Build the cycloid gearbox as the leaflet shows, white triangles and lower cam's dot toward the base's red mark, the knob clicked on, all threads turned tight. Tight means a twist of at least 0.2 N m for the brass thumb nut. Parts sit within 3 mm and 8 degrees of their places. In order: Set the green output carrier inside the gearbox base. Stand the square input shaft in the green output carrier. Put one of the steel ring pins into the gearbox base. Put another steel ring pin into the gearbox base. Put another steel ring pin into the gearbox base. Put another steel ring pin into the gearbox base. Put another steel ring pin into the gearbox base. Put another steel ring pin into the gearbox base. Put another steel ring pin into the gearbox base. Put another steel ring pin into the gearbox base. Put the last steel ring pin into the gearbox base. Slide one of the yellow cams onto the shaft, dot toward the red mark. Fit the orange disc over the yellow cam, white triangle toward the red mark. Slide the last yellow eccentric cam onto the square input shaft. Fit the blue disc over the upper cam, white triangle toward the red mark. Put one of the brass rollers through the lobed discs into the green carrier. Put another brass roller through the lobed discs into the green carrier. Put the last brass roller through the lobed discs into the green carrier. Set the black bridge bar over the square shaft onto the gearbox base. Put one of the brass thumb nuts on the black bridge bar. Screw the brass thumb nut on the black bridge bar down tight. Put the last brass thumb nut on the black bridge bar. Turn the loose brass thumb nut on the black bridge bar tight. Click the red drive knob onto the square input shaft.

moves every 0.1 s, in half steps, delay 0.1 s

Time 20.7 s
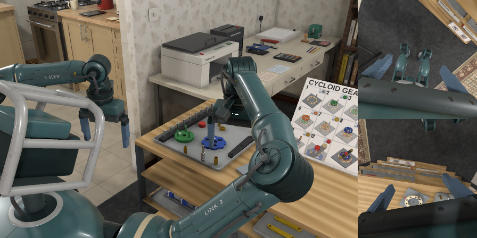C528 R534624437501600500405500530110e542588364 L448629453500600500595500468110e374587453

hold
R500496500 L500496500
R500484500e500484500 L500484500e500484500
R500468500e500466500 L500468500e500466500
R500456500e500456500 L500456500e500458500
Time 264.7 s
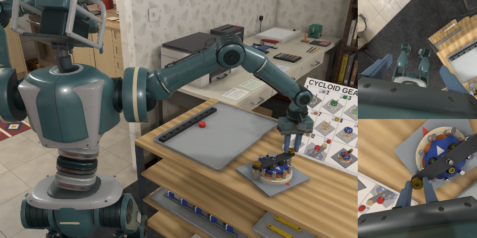C528 R599675511500600501400500498026e537578502 L406604582500600500600500498110e336562560

R500498498500608500500
R500498498500610498500
R500498498500610498500
R500498498498600498500
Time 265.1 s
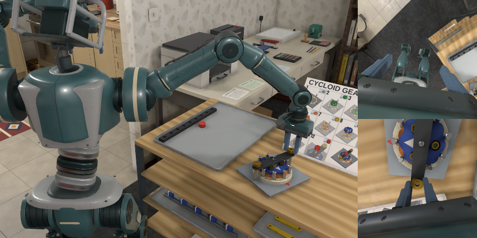C528 R599675511500600501433500574026e537578510 L406604582499600500600501498110e336562560

R500498498498562500500
R500498498500522500500
hold
hold
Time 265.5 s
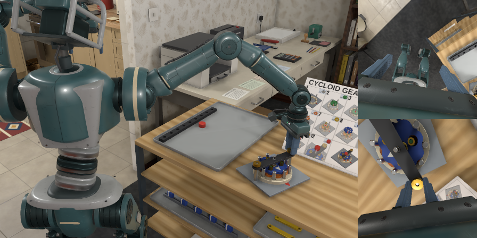C528 R599675511500600500476500597026e537578515 L406604582500600500600500498110e336562560

R500498498498498500510
R500498498500498500509
R500498500500498500500
hold
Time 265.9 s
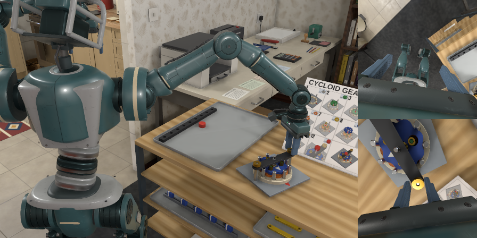C528 R599675511500600500475500597035e537578515 L406604582500600500600500498110e336562560

R500500500500474500500
R500500500500426502500e501498468
R500502500500396502500
R500502500500388500500
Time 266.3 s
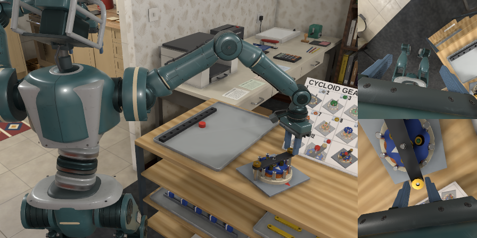C528 R599675511500600500442500581035e537578510 L406604582500600500600500498110e336562560

R500500500500386500500
R500498500500386502500
R500500500500386502500
R500500500500386500500
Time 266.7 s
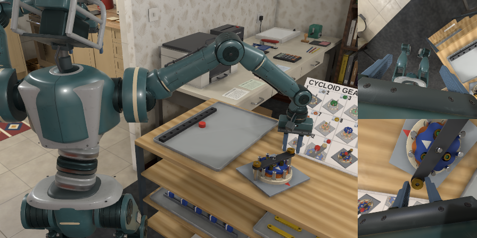C528 R599675511500600500400500507035e537578502 L406604582500600500600500498110e336562560

R500500500500386500500
R500500500500386500500
R500502500500386502500
R500502500500386502500
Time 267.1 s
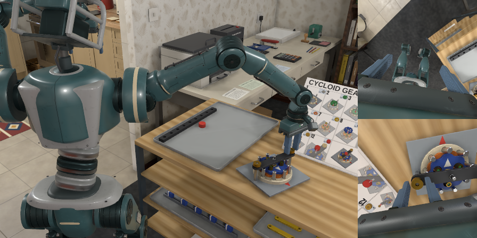C528 R599675511500600500431500427035e537580495 L406604582500600500600500498110e336562560

R500500500500386500500e501514464
R498500500500386500500
R500500500500386500500
R500500500500388502500
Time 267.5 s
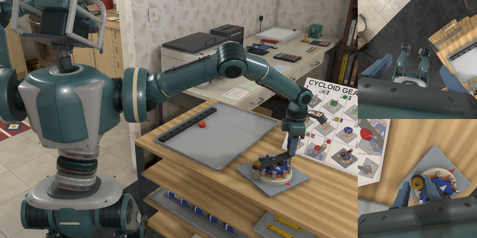C528 R599675511500600500501500400035e537583489 L406604582500600500600500498110e336562560

R500500500500386502500
R500500500500386500500
R500500500500386500500
R500498500500386502500
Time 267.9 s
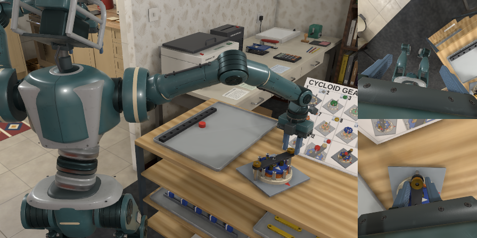C528 R599675511500600500578500437035e538586483 L406604582500600500600500498110e336562560

R500500502500386502500
R500500500500386502500
R500500500500386502500e500522480
R500500500500388500500
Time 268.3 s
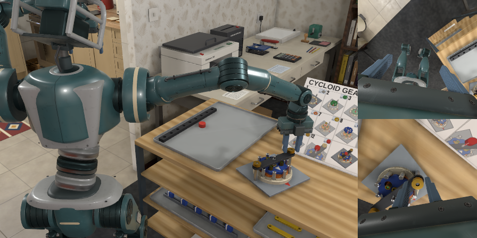C528 R599674511500600500598500520035e538590479 L406604582500600500600500498110e336562560

R500500500500400500500
R500500500500422502500
R500500500500452502465
R500500500500480500500
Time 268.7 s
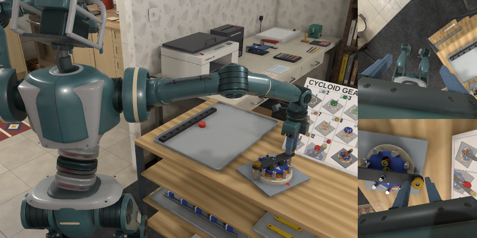C528 R599674511500600500555500583035e538594476 L406604582500600500600500498110e336562560

hold
R500500500500500500500
hold
hold
R500500500500526500500
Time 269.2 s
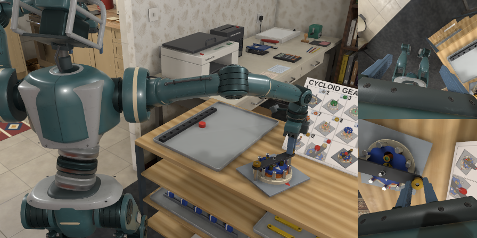C528 R599674511500600500551500586026e538594476 L406604582500600500600500498110e336562560

R500500500500570500500
R500500500500600500500
R500500500500608498500
R500500498500610498500e500486510
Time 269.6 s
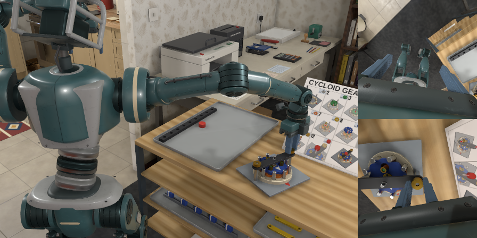C528 R599674511500600500584500555026e538592478 L406604582500600500600500498110e336562560

R500500498500610498500
R500500498500610498500
R500500498498610498500
R500500498498610500500
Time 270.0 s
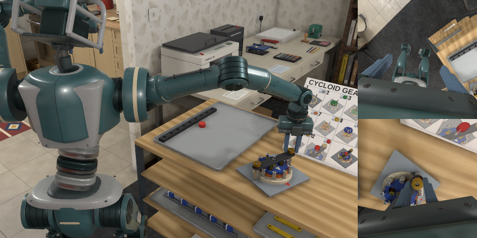C528 R599675511500600500593500464026e538587482 L406604582499600500600501498110e336562560

R500500498500610500500
R498500498500610498500
R498500498498610498500
R498500498498610500500e500488522
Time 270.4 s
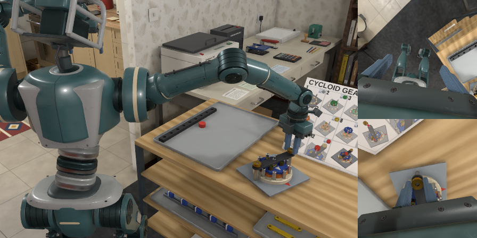C528 R599675511500600501535501406026e537583487 L406604582499600500600501498110e336562560

R498500498498610500500
R500500498500610500500
R500500498500610500500
R500500498498610500500
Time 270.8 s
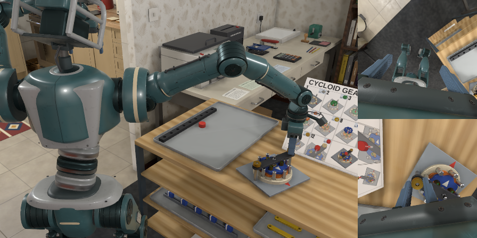C528 R599675511500600501462501407026e537581491 L406604582500600500600500498110e336562560

R500498500498610500500
R500498500498608498500
R500498498498608498500
R500498498500610500500
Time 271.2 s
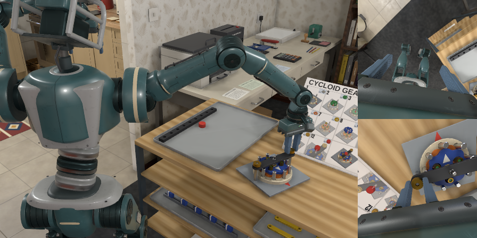C528 R599675511500600500403500477026e537578501 L406604582499600500600501498110e336562560

R500498498500610500500
R500498498500610498500
R500498498498610498500
R500498498498610498500e499500530
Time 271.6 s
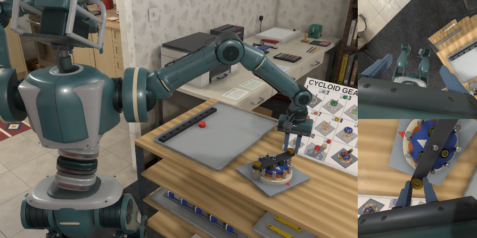C528 R599675511500600500418500558026e537578509 L406604582499600500600501498110e336562560

R500498500500610498500
R500498500500584498500
R500498498500538500500
hold
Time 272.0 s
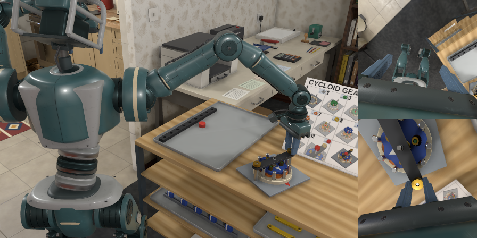C528 R599675511500600500474500597025e537578514 L406604582499600500600501498110e336562560

hold
R500498498500500500510
hold
hold
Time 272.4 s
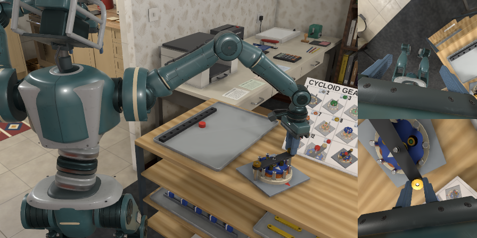C528 R599675511500600500475500597026e537578514 L406604582500600500600500498110e336562560

hold
R500500502500492500500
R500500502500454500500
R500502500500414500500
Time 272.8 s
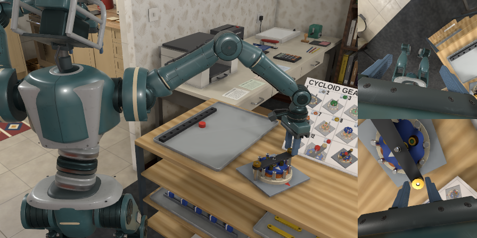C528 R599675511500600500473500596035e537578513 L406604582500600500600500498110e336562560

R500502498500396502500
R500500500498394502500
R500500500500394500500
R500500500500394500500
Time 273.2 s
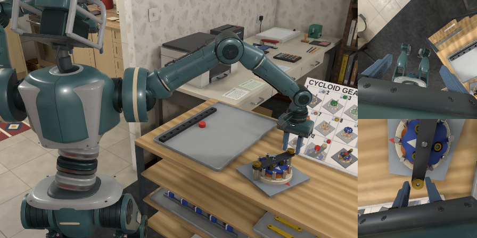C528 R599675511500600500416500554035e537578507 L406604582500600500600500498110e336562560

R500500500500394502500
R500500500500394502500
R500500500500394500500
R498500500500394500500
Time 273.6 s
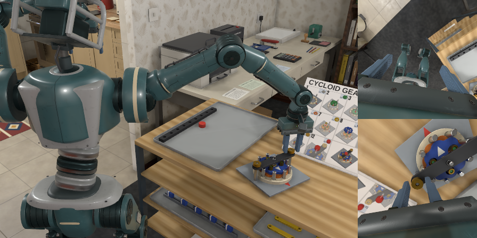C528 R599675511500600500403500475035e537579500 L406604582500600500600500498110e336562560

R500500500500394500500
R500500500500394502500e501514464
R500500500500394502500
R500500500500396500500
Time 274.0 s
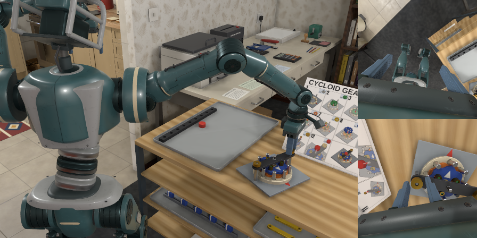C528 R599674511500600500453500412035e537581492 L406604582500600500600500498110e336562560

R500500500500394500500
R500500500500394502500
R500500500500394502500
R500500500500394500500
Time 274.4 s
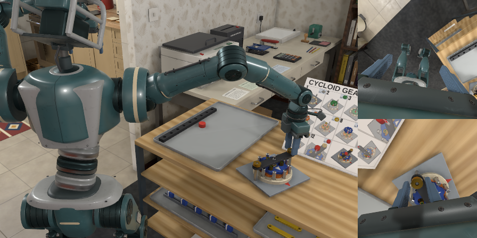C528 R599674511500600500541500409035e538585485 L406604582500600500600500498110e336562560

R500500500500394500500
R500500500500394502500
R500500502500394502500
R502500502502398500500
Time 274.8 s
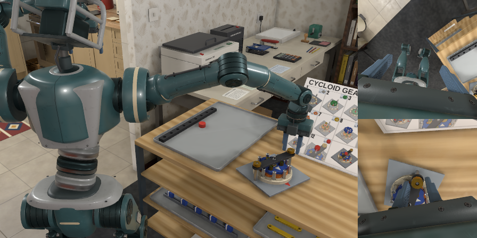C528 R599674511500600500591500459035e538587482 L406604582500600500600500498110e336562560

R500500500500416500500
R500500498500440500465e500514486
R500500500500468502500
hold
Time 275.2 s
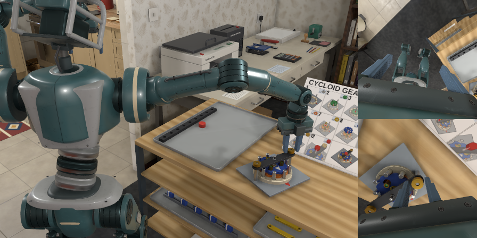C528 R599674511500600500598500521029e538590479 L406604582500600500600500498110e336562560

hold
R500500500500510500500
R500500500500550500500
R500500500500594498500
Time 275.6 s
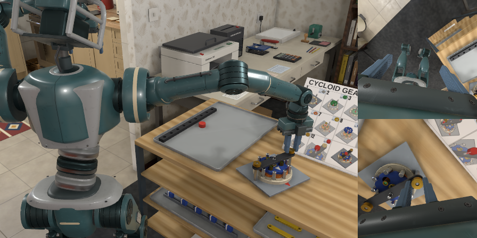C528 R599674511500600500598500517025e538590479 L406604582500600500600500498110e336562560

R500500500500612498500
R500500500500614498500
R500500500498614498500
R500500500498616498500
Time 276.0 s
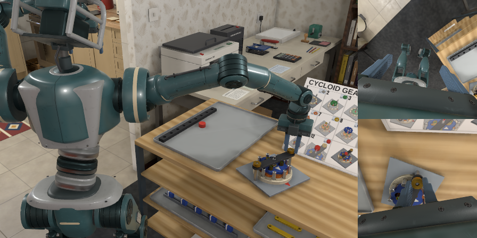C528 R599674511500600500585501447024e538587482 L406604582500600500600500498110e336562560

R500500500498616498500
R500500500498614498500e500486520
R500500500498614498500
R500500498500614498500
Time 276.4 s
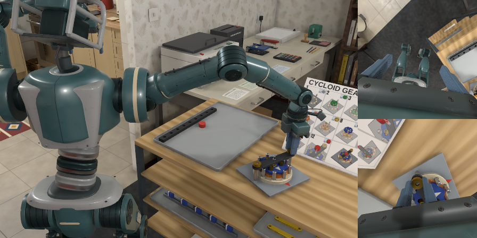C528 R599675511500600500501500400024e538583489 L406604582499600500600501498110e336562560

R500500498500616498500
R500500498498616500500
R500500498498616500500
R500500498498614500500
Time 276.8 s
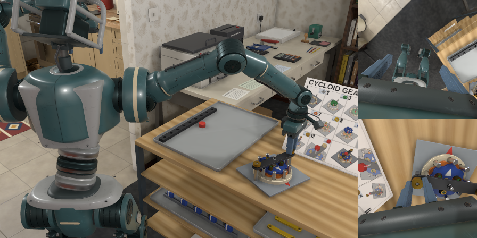C528 R599675511500600500423500436024e537580496 L406604582500600500600500498110e336562560

R500500498498614498500
R500500498498608498500
R500500498500568500500
hold
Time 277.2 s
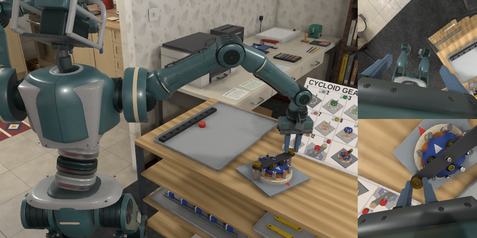C528 R599675511500600500401500511024e537578503 L406604582500600500600500498110e336562560

hold
hold
R500500498498530500500
R500500498498554500500
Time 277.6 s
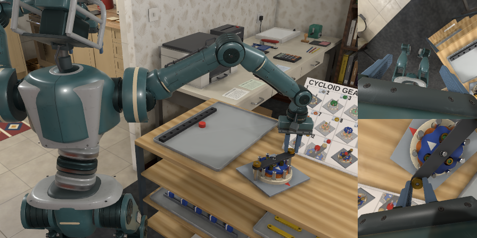C528 R599675511500600500401500515024e537578503 L406604582500600500600500498110e336562560

R500500500500540500500
R500500502500516498500
hold
R500500500500502500500
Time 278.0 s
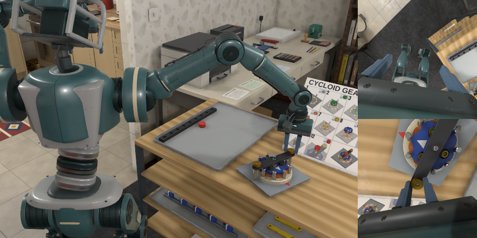C528 R599675511500600500408500539026e537578505 L406604582500600500600500498110e336562560

R500500500500506500500
R500498500500530500500
R500498500500552500500
R500498500500538500500
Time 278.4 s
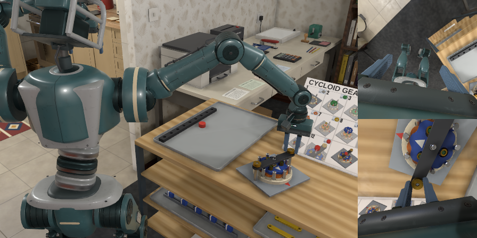C528 R599675511500600500415500553026e537578508 L406604582500600500600500498110e336562560

hold
hold
R502500500500500500510
R500500500500500500509
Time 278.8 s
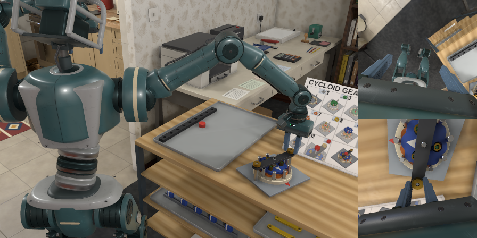C528 R599675511500600500422500562026e537578508 L406604582500600500600500498110e336562560

R500500500
R500500500
R500496500
R498484502
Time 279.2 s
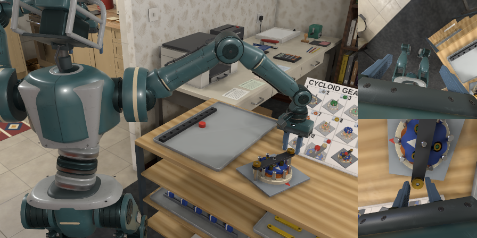C528 R599675511500600500422500562035e537578508 L406604582500600500600500498110e336562560

R494470506500496500509
R476472526500478500500
R453482549500460500500
R433494569500442500500e468458503
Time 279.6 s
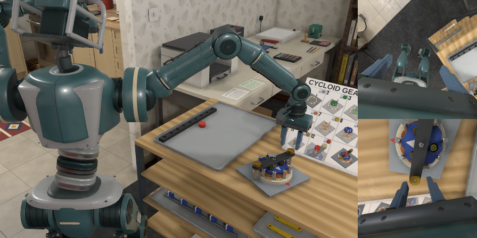C528 R595669515500600500415500553044e533571509 L406604582499600500600501498110e336562560

R418504585500430500500
R412510590502424502500
R412512592500424502500
R412512592500424502500
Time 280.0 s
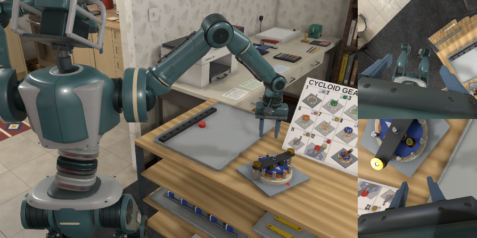C528 R577670534500600500400500501044e526564512 L406604582500600500600500498110e336562560

R412512590500424502500
R412512590502426502500
R412512592502426502500e496500526
R410512592500424502500e510512516
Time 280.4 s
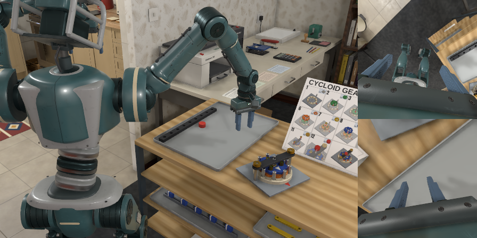C528 R559673551500600500413500452044e524562517 L406604582499600500600501498110e336562560

R412512590500424502500e520522514
R414512592502424500500e513524532
R414514590502426500500e511530542
R418516585502432502500e513536544
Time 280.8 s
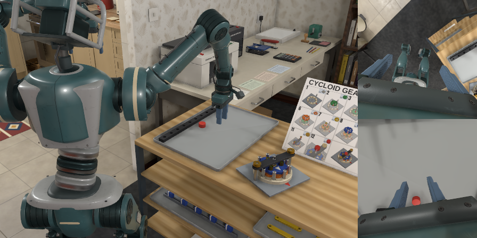C528 R537676574501600499462500408044e526567526 L406604582499600500600501498110e336562560

R431520573502442502500e507534550
R453526549500460502500e501528546
R474526528500476500500e501522532
R490516512502490500500e502512514
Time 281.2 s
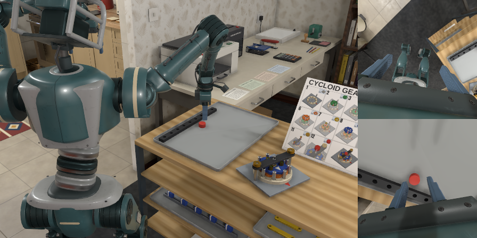C528 R525680587500600499498499400044e527572534 L406604582500600500600500498110e336562560

R498506504e500504504
hold
hold
R500512500
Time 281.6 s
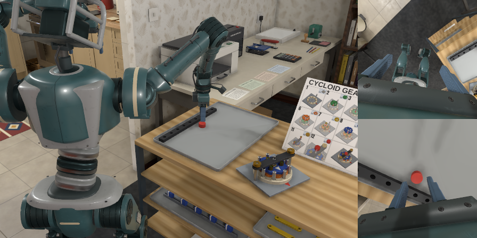C528 R523682589500600500503500400044e527574536 L406604582500600500600500498110e336562560

R500524502
R500528502
R500528500
R500524500
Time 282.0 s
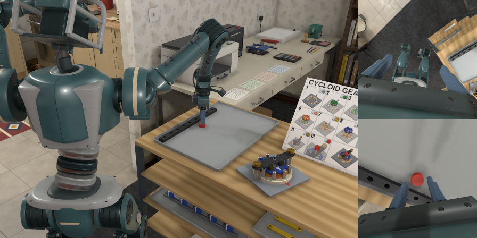C528 R523687589500600500502500400044e527577540 L406604582500600500600500498110e336562560

R500518500
R500512500
R500510500500500500460
R500504500500500500460
